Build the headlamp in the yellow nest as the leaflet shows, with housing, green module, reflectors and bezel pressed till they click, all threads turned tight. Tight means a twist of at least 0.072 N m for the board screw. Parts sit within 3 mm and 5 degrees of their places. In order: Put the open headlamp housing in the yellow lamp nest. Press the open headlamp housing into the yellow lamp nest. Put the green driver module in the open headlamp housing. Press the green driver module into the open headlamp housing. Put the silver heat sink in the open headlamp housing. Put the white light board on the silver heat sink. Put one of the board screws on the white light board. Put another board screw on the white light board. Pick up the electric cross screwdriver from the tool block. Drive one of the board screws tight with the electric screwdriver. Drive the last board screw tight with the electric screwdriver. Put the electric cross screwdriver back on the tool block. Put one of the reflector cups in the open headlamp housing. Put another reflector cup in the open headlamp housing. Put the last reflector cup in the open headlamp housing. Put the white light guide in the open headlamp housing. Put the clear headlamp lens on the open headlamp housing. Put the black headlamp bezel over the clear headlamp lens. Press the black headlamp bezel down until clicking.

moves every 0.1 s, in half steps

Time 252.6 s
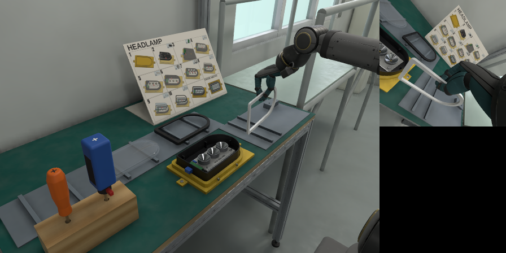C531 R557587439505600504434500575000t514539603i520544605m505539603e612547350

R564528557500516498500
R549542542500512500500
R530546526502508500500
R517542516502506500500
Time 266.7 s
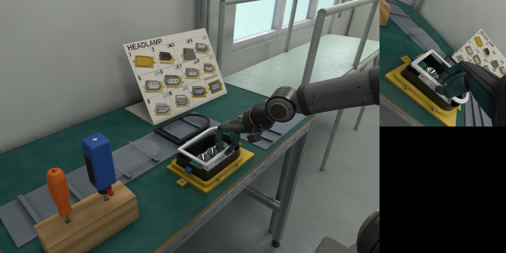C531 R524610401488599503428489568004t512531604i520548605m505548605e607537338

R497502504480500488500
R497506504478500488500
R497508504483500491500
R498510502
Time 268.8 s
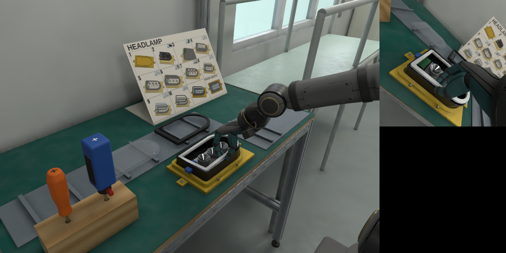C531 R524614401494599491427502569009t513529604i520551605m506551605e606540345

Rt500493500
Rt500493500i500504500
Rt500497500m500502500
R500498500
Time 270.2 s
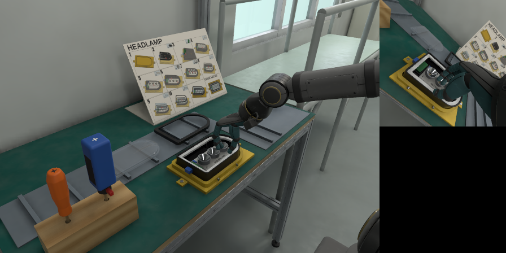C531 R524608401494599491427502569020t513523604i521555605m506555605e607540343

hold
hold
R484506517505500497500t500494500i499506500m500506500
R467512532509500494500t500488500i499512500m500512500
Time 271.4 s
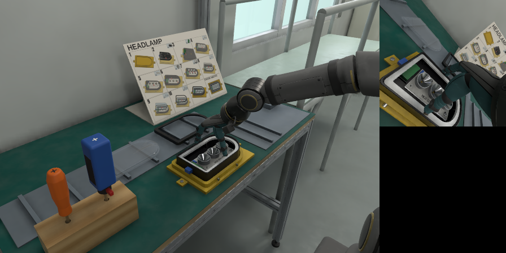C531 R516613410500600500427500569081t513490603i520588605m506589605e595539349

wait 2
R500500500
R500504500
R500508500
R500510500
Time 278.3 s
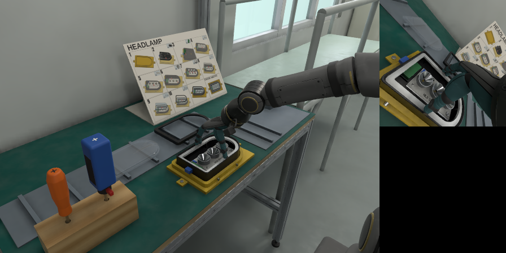C531 R516615410499600500427500568081t513489603i520589604m505589606e595539350

R498502498i500498500
R498502498i500498500
Ri500501500
Rt501500500
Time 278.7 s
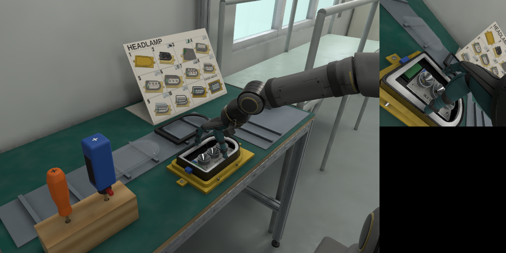C531 R516615410500600500427500568081t512490603i520588604m505590605e594538349

hold
hold
R500488500
R500474500t502500500
R500464500
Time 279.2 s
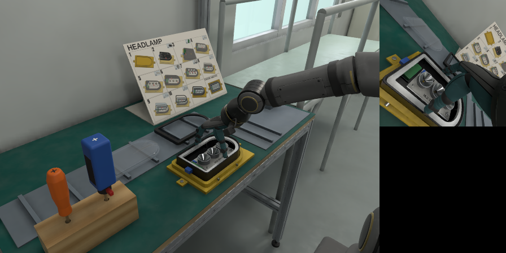C531 R516613410499600500427500568081t513490603i520589604m505590605e594538349

R500462500
Rt499500500
R500486502
hold
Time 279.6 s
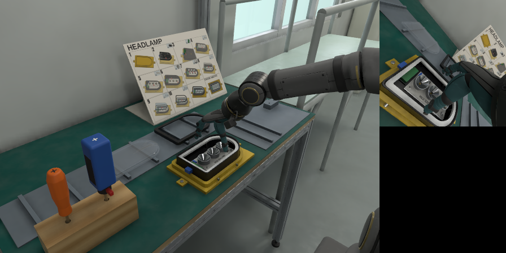C531 R516609409499600500427499568081t513490603i520589604m505590605e595538347

hold
hold
R500510500500500498500
R502520502
R502524502
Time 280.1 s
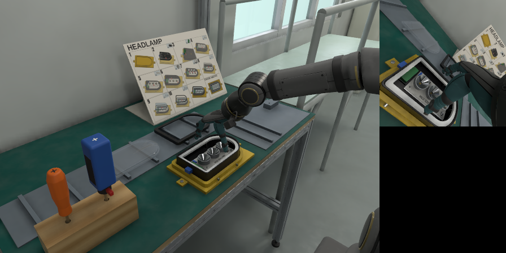C531 R516610410500600500427500568081t512490603i520589604m505590605e595538347

R502520502
R500512502
hold
hold
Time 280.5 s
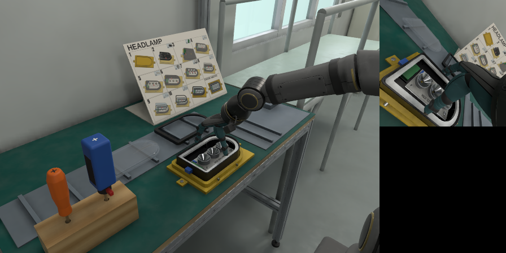C531 R516612410500600500427500568081t512490603i520589604m505590605e594538348

hold
R500500500
R500504500
R500506500
R500510500
R500510500
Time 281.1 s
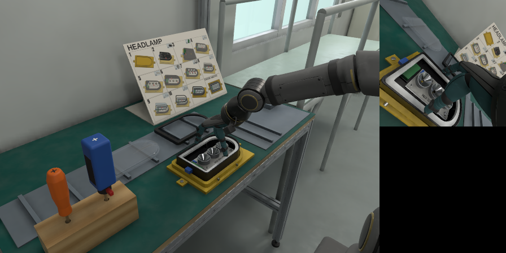C531 R516613410500600500427500568081t512490603i520589604m505590605e594538348

R500510500
R500510500
R500512502
R500510502
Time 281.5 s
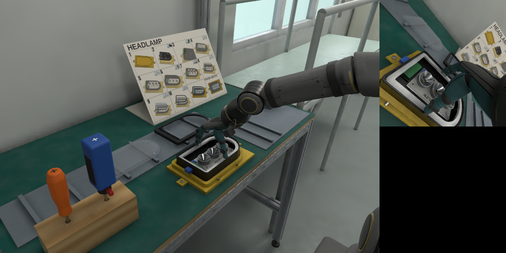C531 R516615410500600500427500568081t512490603i520589604m505590605e594538349

R500500500t501500500
Rm500500501
Ri500501500
hold
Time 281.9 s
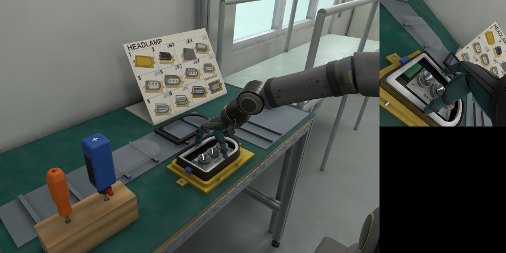C531 R516615410500600500427500568081t512490603i520588605m505590606e594538349

Rt501500500
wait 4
R500502502t502500500
hold
R500502500
hold
Rt502501499m500500499
Rt502502500
hold
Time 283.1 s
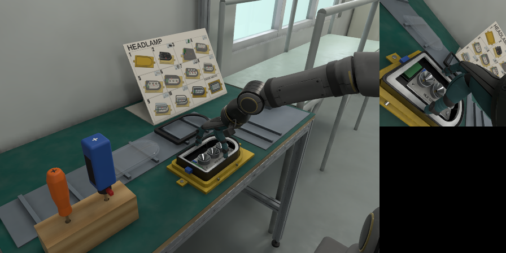C531 R516615410500600500427500568081t512489602i520588605m505589605e594538349

Rt504503500
Rt505504501
Rt503505501
Rt502504501
hold
R498498502
R498484502
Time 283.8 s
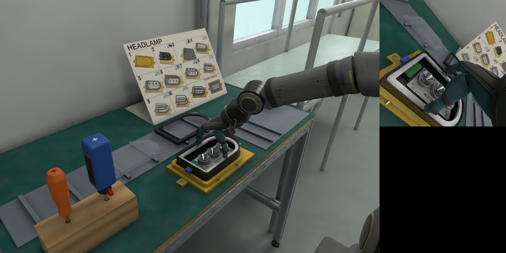C531 R516614410501600500427500568081t514491603i520588605m505589605e594538349

R500472502
R500462500t498498501
R500466500t498497501
R500478500t498497500
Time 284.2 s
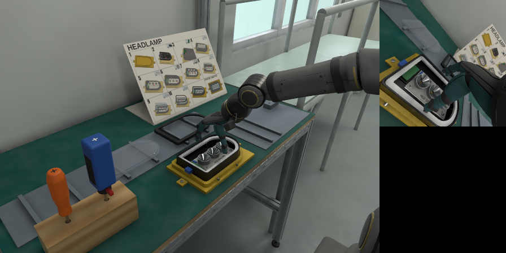C531 R516610410500600500427500568081t514491604i520588605m505589605e595537347

hold
Rt499499500
hold
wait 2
Rt500496498i499506497m500503499
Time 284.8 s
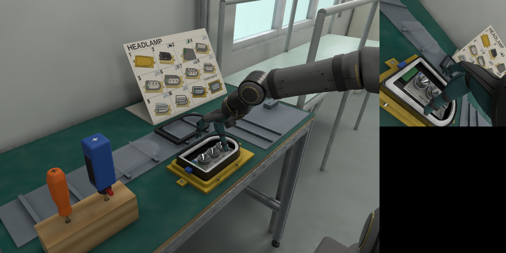C531 R516608410500600500427500568081t513489603i520588605m505589605e595537347

Rt499488494i499514492m499510495
Rt499484490i498519488m499516491
Rt499484488i498518487m498515490
Rm499512490
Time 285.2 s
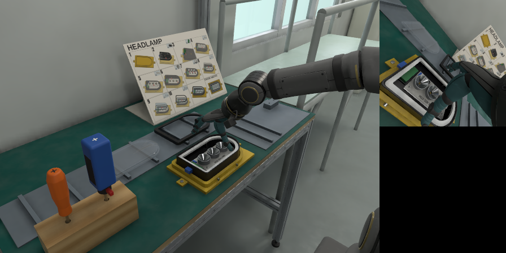C531 R516608410500600500427500568081t512472593i518606595m504605595e595537347

Ri500506493m499507494
Rt501498498
Rt501499499i500501499
R500498508t501501501i500499501
R499498528498500502500t500505504i500495504m500497502
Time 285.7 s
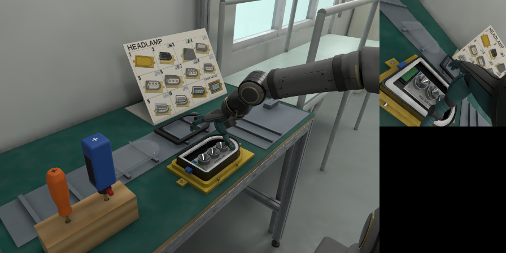C531 R516608410500600500427500568081t513469590i518610590m503610591e595537347

R499498545497500504500t500502501i500498501m500499500
R500500553t500507505i500494504m500496502
R500500551499502504500t500499499i500499500m500500501
R502502543t500504503i500496503m500498502
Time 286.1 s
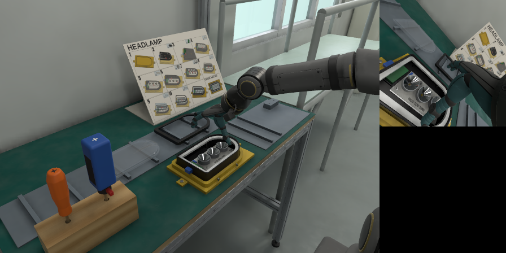C531 R516608417499600499427500568081t513474593i518605593m503608593e595541353

R500500531500500502500t500497498i500503498m500501500
R501500518500500502500
Ri500503498
Rt500498499
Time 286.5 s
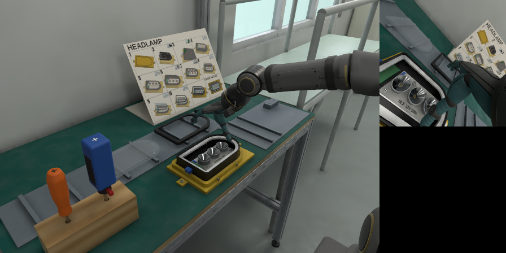C531 R516608421497600499427499569081t513472592i518607592m503608593e595543355

hold
hold
B501502500
B505509500
B512520500
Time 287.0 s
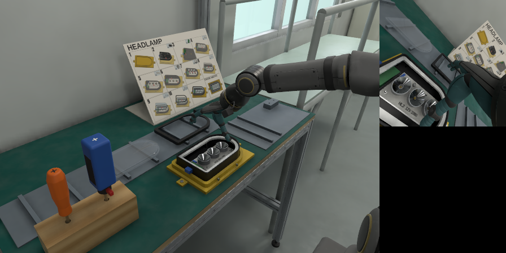C531 R514608420497600499427499569081t513471592i518608592m503608593e594543355

B519532501
B524542501
B528550501
B531554501
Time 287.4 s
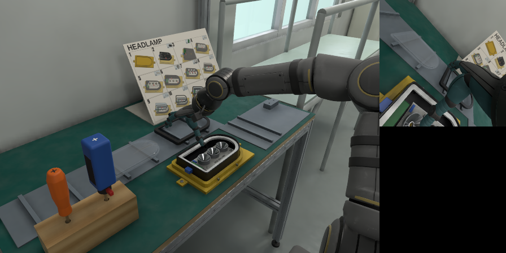C531 R497608415497600499427499568081t513471592i518608592m503608593e576543350

B533556501
B532556501
B530552501
B526545501
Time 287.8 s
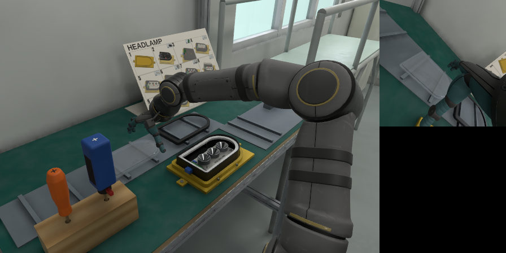C531 R468608406497600499427499568081t513471592i518608592m503608593e551543342

B521536501
B514525500
B507513500
hold
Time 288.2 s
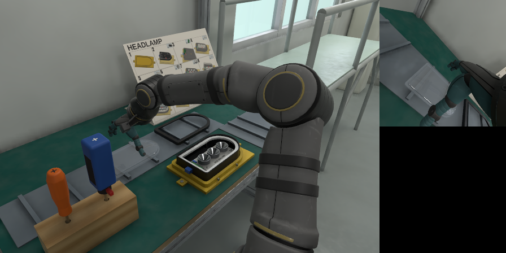C531 R458608403498600499427499568081t513471592i518608592m503608593e538543338

hold
hold
hold
R499502516
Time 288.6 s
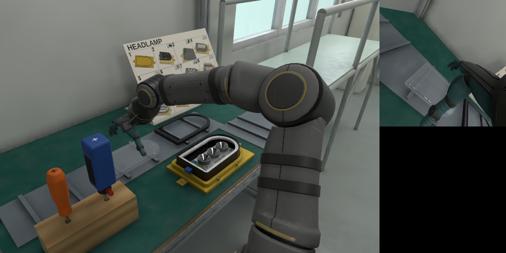C531 R458608403497600499427499568081t513471592i518608592m503608593e538543338

R500506533500500502500
R500512553497502504500
R500516563
R499520557
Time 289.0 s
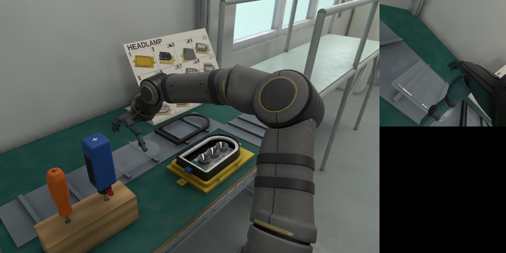C531 R458610411496600497427499569081t513471592i518608592m503608593e537547343

R500524543500500502500
R501524525
R500520512
R499514504
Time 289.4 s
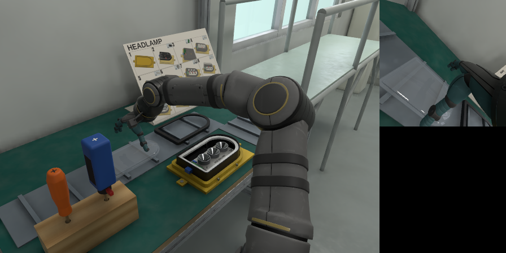C531 R458614415495600497427498569081t513471592i518608592m503608593e537552347

hold
hold
hold
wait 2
R497520495
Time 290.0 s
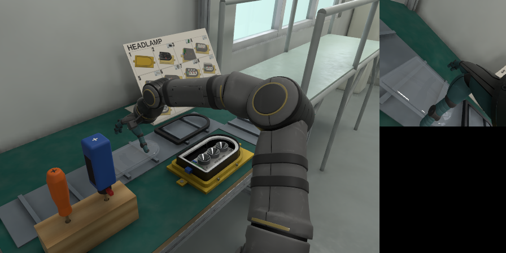C531 R458614415495600498427498569081t513471592i518608592m503608593e536552347

R494540491
R490552488
R492548488500502502500
R494536491
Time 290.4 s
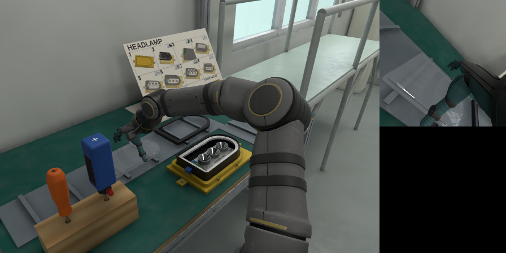C531 R457622414495600498428498569081t513471592i518608592m503608593e535552348

R495526493
R497516495
hold
hold
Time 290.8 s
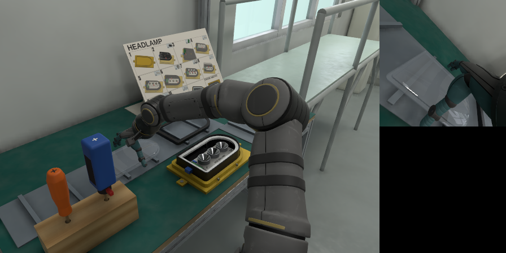C531 R456625413494600498428498569081t513471592i518608592m503608593e535552348

Rt500502502i500497502m500497502
Rt500508506i500492507m500492507
Rt500511508i500488509m500488509
Rt500510506i500487508m500488508
Rt500504503i500486508m500486507
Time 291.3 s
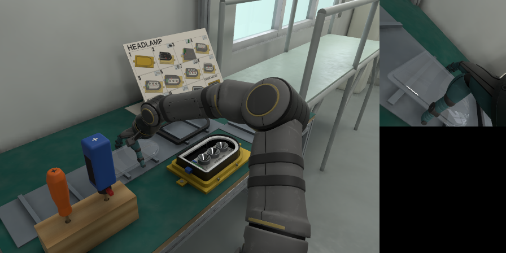C531 R456625413494600498428497569081t513479598i518599599m503599601e535552348

Rt500497497i500495502m500498500
Rt500505502i500492503m500499499
Rt500515506i500490503m500498499
Rt501519508i499489504m500494501
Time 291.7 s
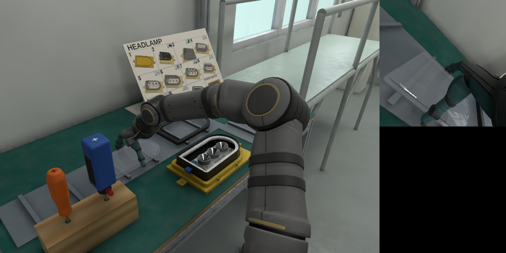C531 R456624413494600498428497569081t513477597i518594601m503595602e535552348

Rt501519507i499487504m500492502
R500502502t500520507i499485505m500491503
Rt500520506i500484505
Rm500490502
hold
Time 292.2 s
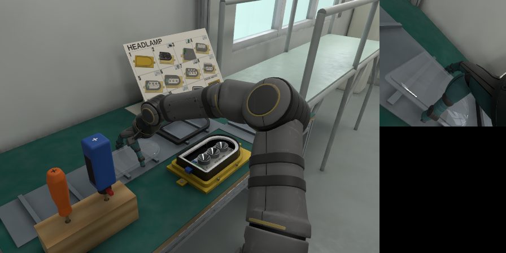C531 R456624413494600498428497569081t514480598i518595601m503595603e535552348

hold
R500492500
R500478500
R500460500
R504444501
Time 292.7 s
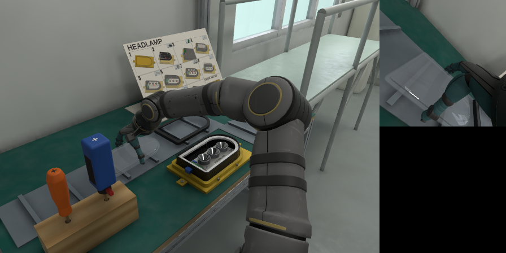C531 R457621413494600498428498569081t514480598i518595601m503595603e535552348

R522432500t498519506i499485505e526486481
R549430497
R588446497
R617468494
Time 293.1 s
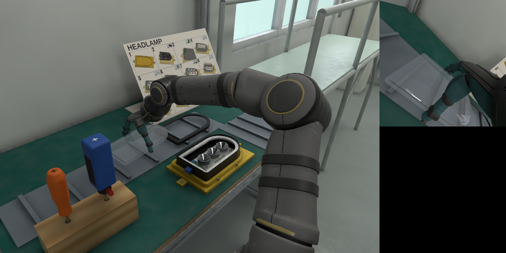C531 R463611413494600498428497569081t512480598i518595602m503595603e541549344

R638486494
R646496492
R648500492e597518450
R646502492
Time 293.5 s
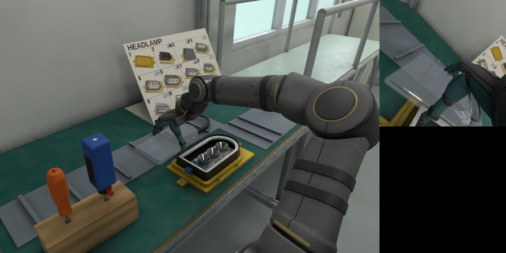C531 R488610411494600498428497569081t512480598i518595602m503595603e555549335

R640502492t500520506i499487504m501490502
R632500493500498500500
R609500495
R584500496
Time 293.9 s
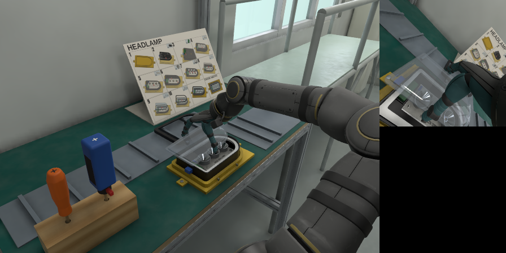C531 R507610410494600498427497569081t512480598i518595602m504595603e568553328

R560500497
R543502498
R525500499
R512500500
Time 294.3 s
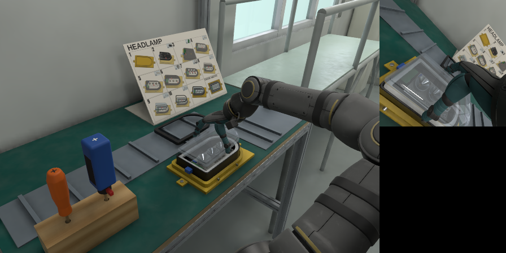C531 R515610410494600498427497568081t513480598i518595602m504595603e572555325

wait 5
Rt500521506i499488504m500489502
R498500500
hold
hold
hold
R498502500
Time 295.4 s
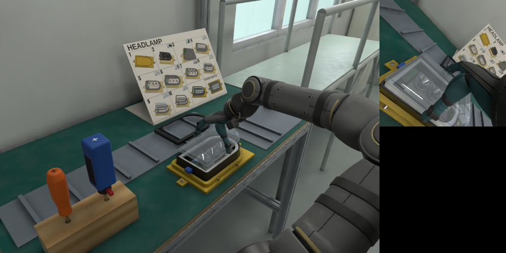C531 R516610410494600498427497569081t513480599i517595601m503595603e572555324

R500506500
R502510500500498500500
R502512500
R500512500
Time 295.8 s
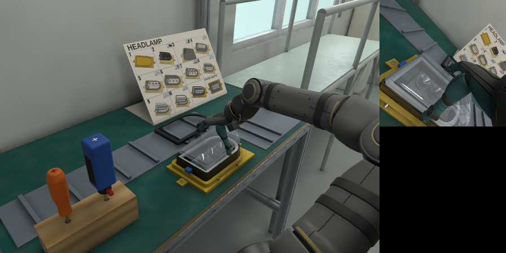C531 R516612410494600498427497568081t513480599i517595601m503595603e572556325

R498514500
R498514500
R500512500t499521506i500489504m501488502
R500508502
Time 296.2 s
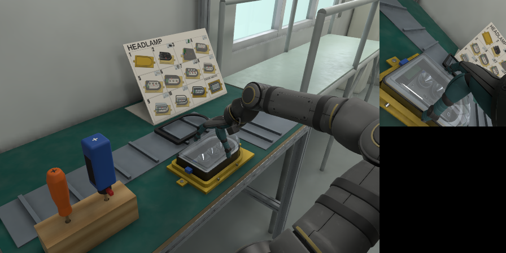C531 R516614410494600498427497568081t513480599i518595601m503595603e572557325

hold
R498502502
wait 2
Rt501513505i500493503m500493502
Rt500502501i500499500m500499500
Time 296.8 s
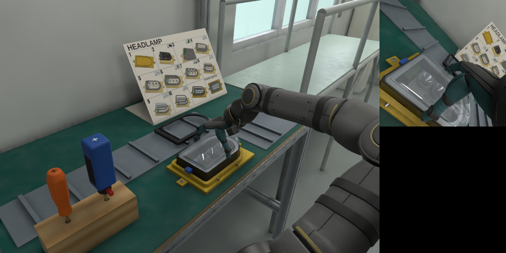C531 R516614410494600498427497568081t513480599i518596601m504595603e572557325

R500500500t500499499i500501499m500501499
Rt498499499i500501499m500501499
Rt500498498i500501499m500501498
Rt499498498i500502498m500502498
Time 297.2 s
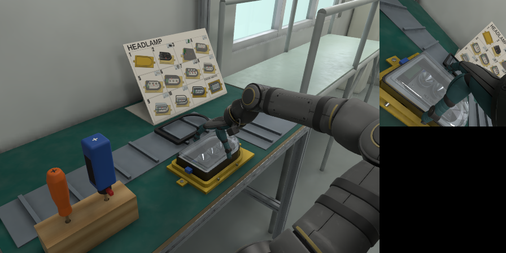C531 R516614410494600498427497568081t512478597i518598600m504597601e572557325

Rt500494495i500509494m500508495
Ri500508494m500508495
Rt501497498
Ri500501499m500502498
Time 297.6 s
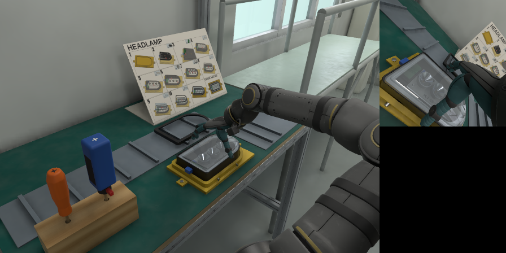C531 R516614410494600498427497568081t512473593i518605595m504604597e572557325

R498494500t500501501
R498482500
R498470500
R500464502
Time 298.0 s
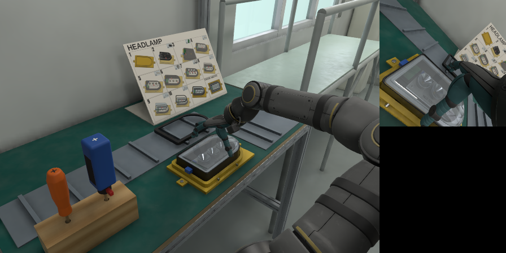C531 R516612410494600498427497568081t512474594i518605594m504605595e572556325

R500468502
hold
R498490500
hold
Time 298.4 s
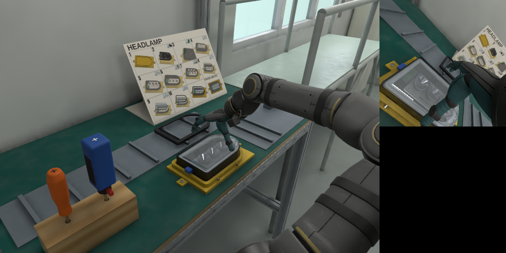C531 R516608410494600498427497568081t512474594i518605594m504605595e572555324

hold
hold
R500504502501500494500t500504502i500494504m500495503
R500508502504502489500t500509506i500488508m500489507
R500514500504502489500t500511507i500486509m500488508
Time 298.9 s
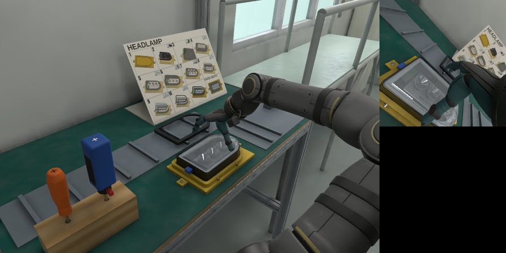C531 R516608410495600498427498568081t512475595i518602596m504603597e571554324

R498516500504502491500i500486507m500488507
R498514500501500494500t500505503i499485504m500488504
Rt500504502i500489502m500488502
Rt500505502m500494500
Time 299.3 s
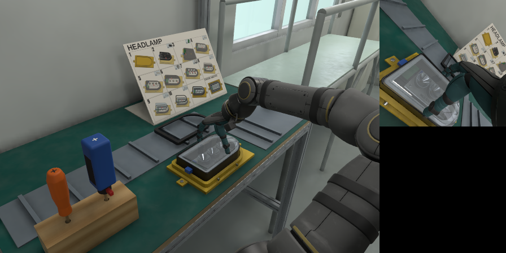C531 R516611410500600500427500568081t512486602i518582605m504586605e570553324

Rt500510503i500498500m500495500
Rt500506502i500497501m500499500
Rt501517503i499487501m500494500
R500500500t501500500i500501500m500498500
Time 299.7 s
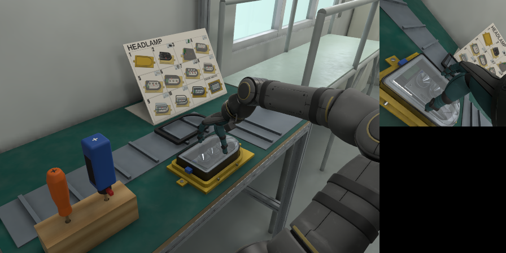C531 R516611410501600500427500568070t513496605i518576606m504581605e570552324

R500504500t500503500i500504499
R500508500t500498499
R500510502m500501500
R498510502
